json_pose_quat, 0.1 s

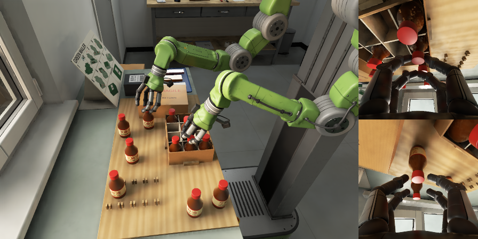R 590 -92 907, 42 21 -88, -45 89 0, 38, tips 18 -27 146, 18 27 147, -18 26 146, -18 -27 146. L 436 101 909, 46 -13 -88, 27 96 0, 20, tips 18 17 146, 18 -19 146, -18 -6 142, -18 4 141. Base. Camera 538 655 1454, -10 -76 -64, -99 12 1
{"right": {"position": [0.590, -0.092, 0.907], "rotation": [0.234, -0.224, 0.944, 0.057], "gripper": 0.038, "thumb": [0.018, -0.027, 0.146], "index": [0.018, 0.027, 0.147], "middle": [-0.018, 0.026, 0.146], "ring": [-0.018, -0.027, 0.146]}, "left": {"position": [0.436, 0.101, 0.909], "rotation": [0.244, 0.129, 0.961, -0.035], "gripper": 0.020, "thumb": [0.018, 0.017, 0.146], "index": [0.018, -0.019, 0.146], "middle": [-0.018, -0.006, 0.142], "ring": [-0.018, 0.004, 0.141]}, "base": [0.000, 0.000, 0.000]}

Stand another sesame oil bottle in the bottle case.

{"right": {"position": [0.590, -0.092, 0.905], "gripper": 0.016, "thumb": [0.018, -0.015, 0.146], "index": [0.018, 0.015, 0.147], "middle": [-0.018, 0.016, 0.146], "ring": [-0.018, -0.015, 0.146]}, "left": {"position": [0.435, 0.101, 0.908], "rotation": [0.243, 0.129, 0.961, -0.034], "gripper": 0.007}}
